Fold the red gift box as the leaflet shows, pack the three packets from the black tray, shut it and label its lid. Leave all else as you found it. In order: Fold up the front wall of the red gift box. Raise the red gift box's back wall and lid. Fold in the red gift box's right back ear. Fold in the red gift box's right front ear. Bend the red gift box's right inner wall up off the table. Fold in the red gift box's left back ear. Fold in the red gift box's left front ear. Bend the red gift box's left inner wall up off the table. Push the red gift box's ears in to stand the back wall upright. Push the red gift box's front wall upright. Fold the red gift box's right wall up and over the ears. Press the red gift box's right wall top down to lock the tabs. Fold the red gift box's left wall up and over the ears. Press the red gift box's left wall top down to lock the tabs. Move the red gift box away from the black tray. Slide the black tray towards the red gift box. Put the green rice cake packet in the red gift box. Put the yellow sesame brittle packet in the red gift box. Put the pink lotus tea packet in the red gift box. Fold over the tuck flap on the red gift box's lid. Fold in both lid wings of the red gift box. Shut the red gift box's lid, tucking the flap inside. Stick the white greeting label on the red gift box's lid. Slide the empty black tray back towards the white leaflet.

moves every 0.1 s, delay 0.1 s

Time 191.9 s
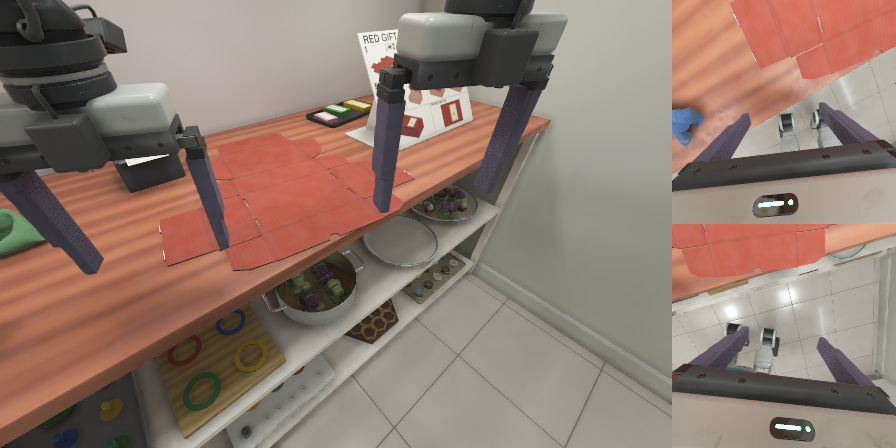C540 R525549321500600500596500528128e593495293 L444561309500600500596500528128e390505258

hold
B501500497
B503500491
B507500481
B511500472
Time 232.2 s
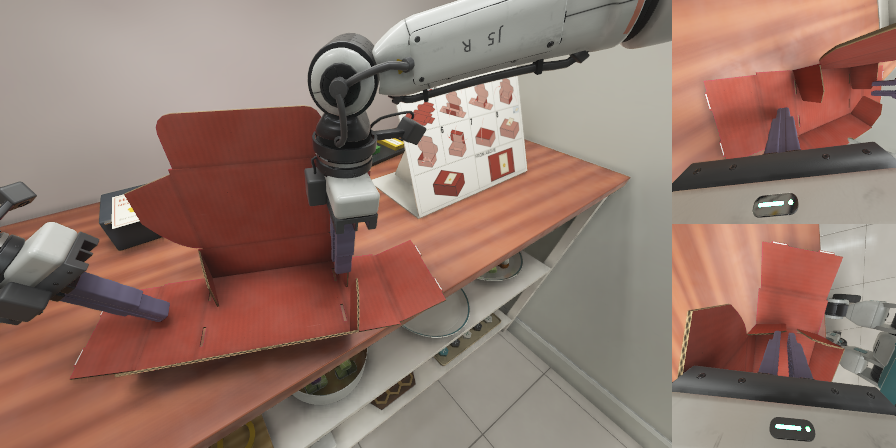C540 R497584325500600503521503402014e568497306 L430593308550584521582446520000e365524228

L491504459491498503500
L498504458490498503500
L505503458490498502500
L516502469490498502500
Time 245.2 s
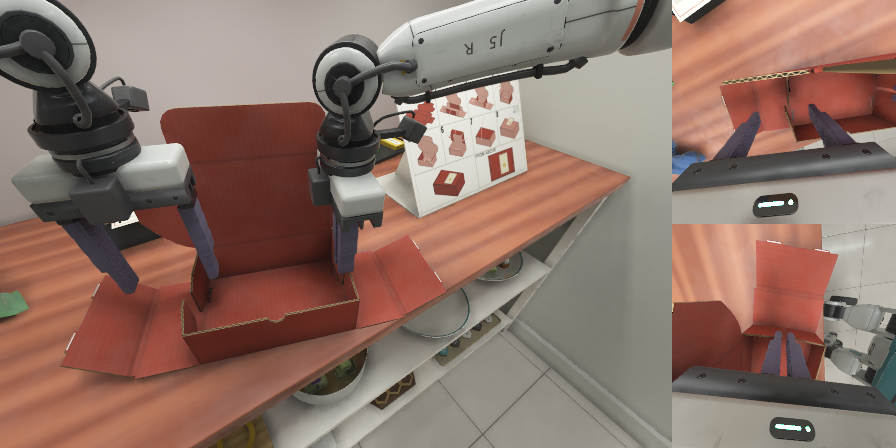C540 R498584325500600501525501403010e569498307 L442576311500600500597500524090e390503257

L509517504
L507518503500500500468
L509516503
L509513503500501500462
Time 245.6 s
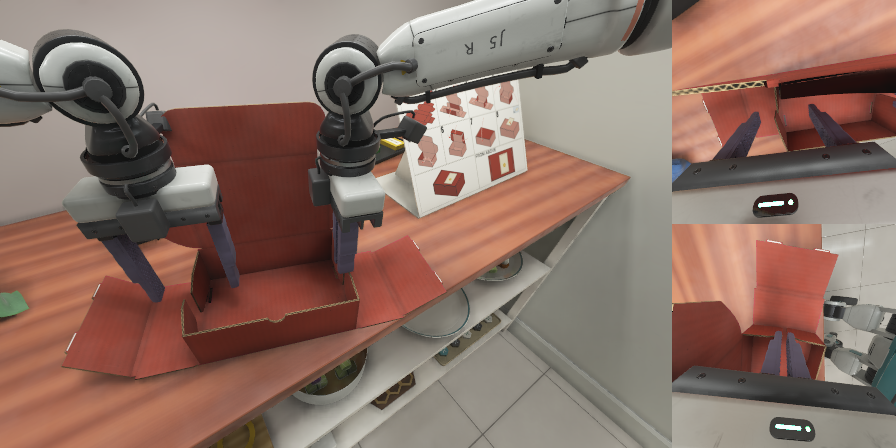C540 R498584325500600501525501403010e569498307 L447583313500600500597500525090e393505261

L506512502
L501514501500500499475
L498516501
L496517501500500500494
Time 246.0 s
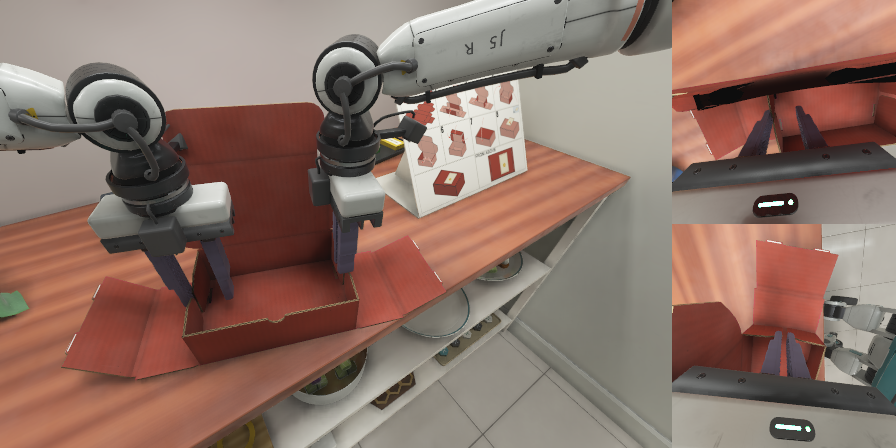C540 R498584325500600501525501403010e569498307 L449589313500600500597500524044e394507263

L495518500e498504501
L495517499499500500462
L495511499
R502509500 L496505500500500500500
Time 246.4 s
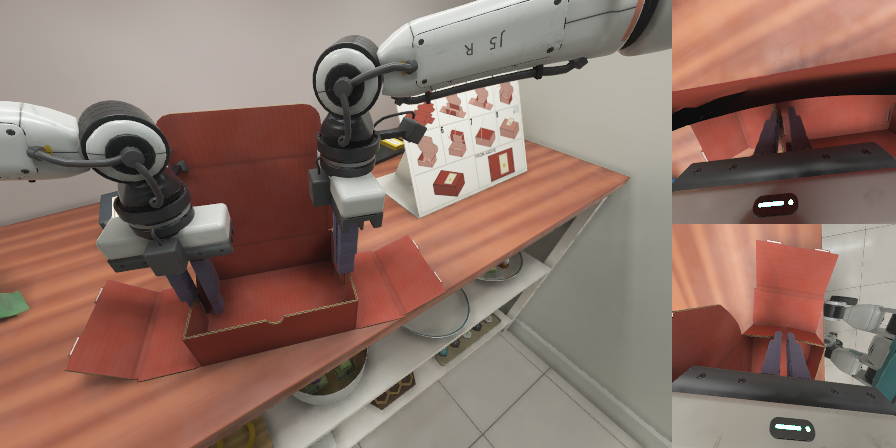C540 R498584325500600501525501403010e569498307 L446596312500600500597500524006e393510264

R502493500 L496502501
R499477498500499501490e503490492 L496502501
R483473488506492509500
R468479476512483517500 L498502500
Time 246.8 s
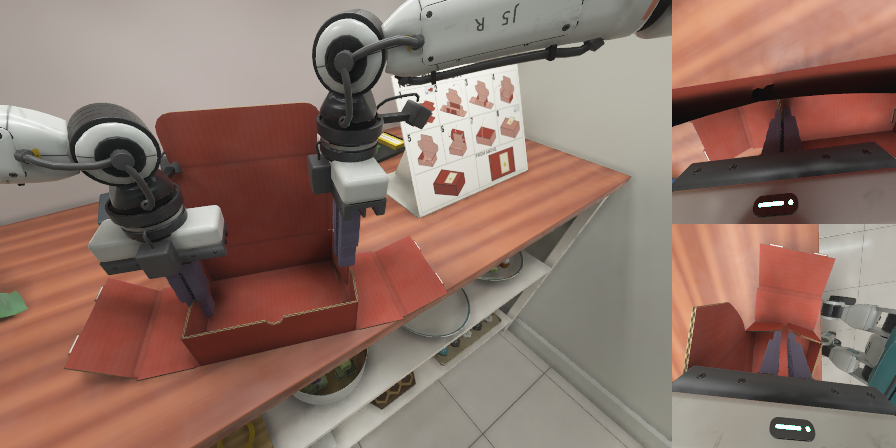C540 R497578324497600502527502404011e570496305 L445596312500600500597500524003e391510262

R460487474515479521500
R456492476515479522500e513499495
R453498480514479522500e506502500
R451503484514479522500e499506505
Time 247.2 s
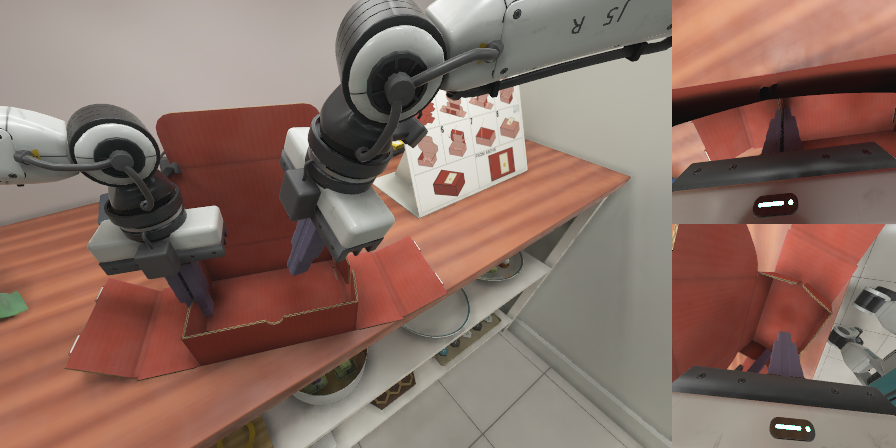C540 R482573314469593517547531417000e577494301 L445596312500600500597500524003e391510262

R452505487514480521500
R454506487513480520500
R454506485509485515500
R453507485505491509500 L500502500500500500510
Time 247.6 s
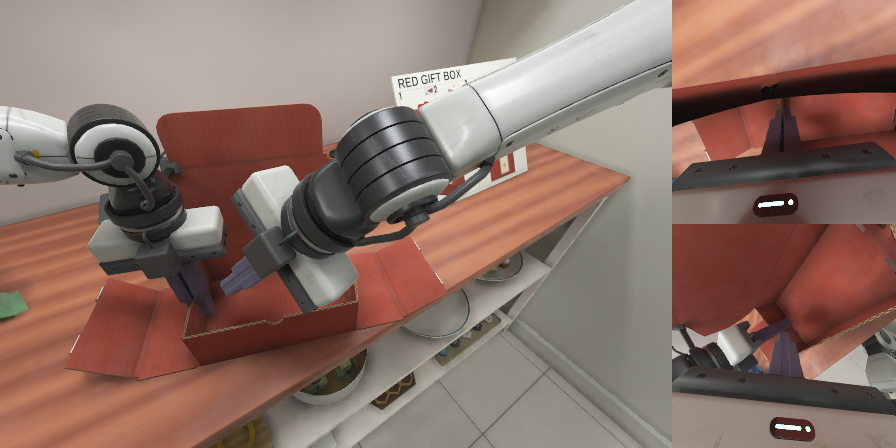C540 R459575307434572519555564446000e574498305 L445596312500600500597500524003e391510262

R465507490503496505500 L500502500500500500506
R484509497e485510508
R496510501500500501500
R500510502
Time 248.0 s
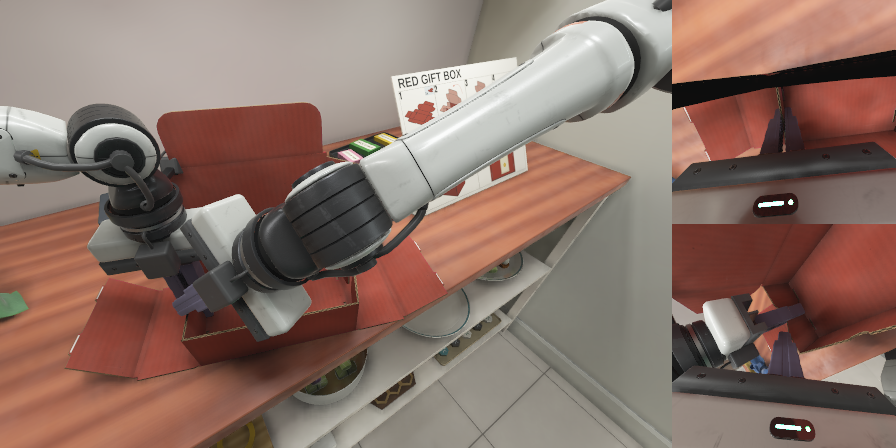C540 R447578303428567518553570452000e562503311 L445596312500600500597500524007e391510262

R501510502 L500502501
R502512500 L500504500
R503515499 L500506500
R503517497 L500505500
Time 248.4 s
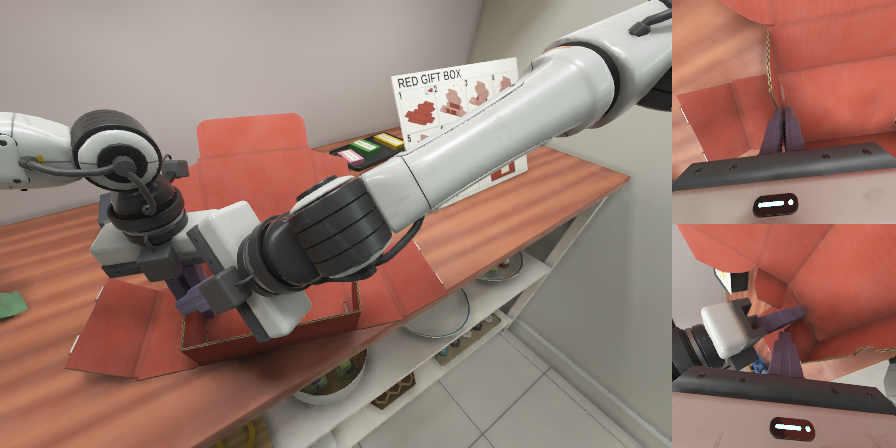C540 R447579304427566518552571452000e562507313 L445597312500600500597500524007e391511263

R504518496 L500503500
R502512497
hold
R502510498
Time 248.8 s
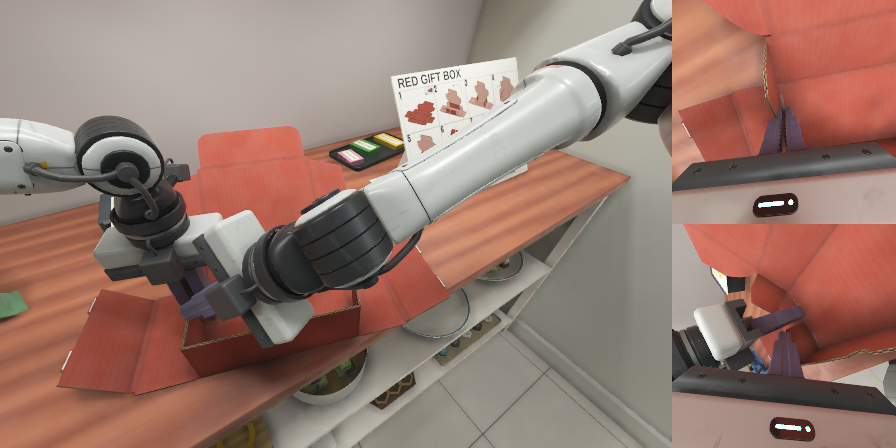C540 R447582304426565518551571452000e563510314 L445598312500600500597500524007e391511263

R502507498
R501504498
R502506498
R502510498 L500500500500500500508
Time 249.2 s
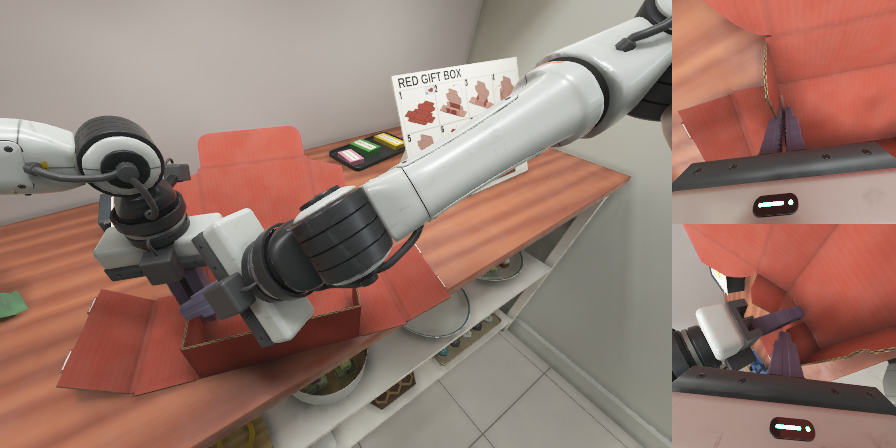C540 R447582304427566518552571452000e563509314 L445598312500600500597500524007e391511263

R502512498
hold
hold
hold
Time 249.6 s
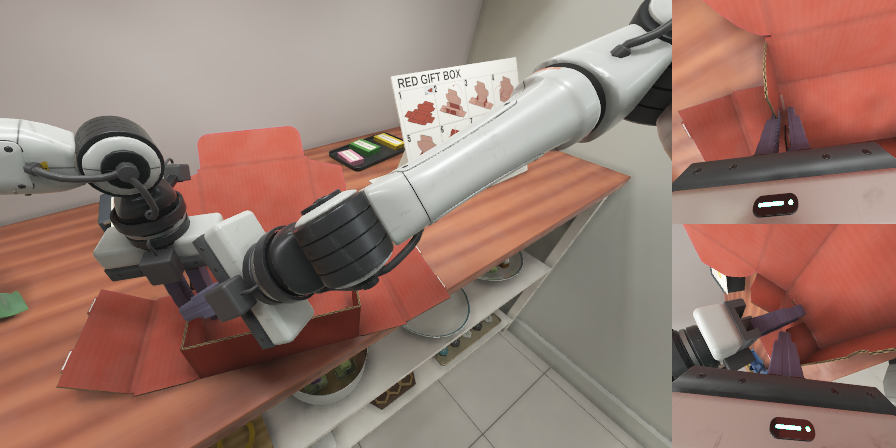C540 R447582304426565518551571452000e563510314 L445598312500600500597500524015e391511263

R502506499e495492497 L499497501
R501501498 L499493501
R501498498 L500493500
R500496498
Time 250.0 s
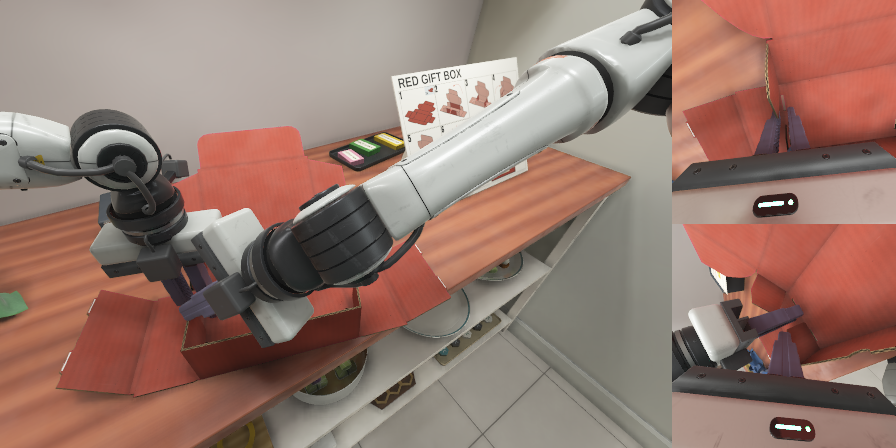C540 R447581303427566518552570452000e562508313 L445597312500600500597500524015e391511263

R500497500
hold
R500500501
hold
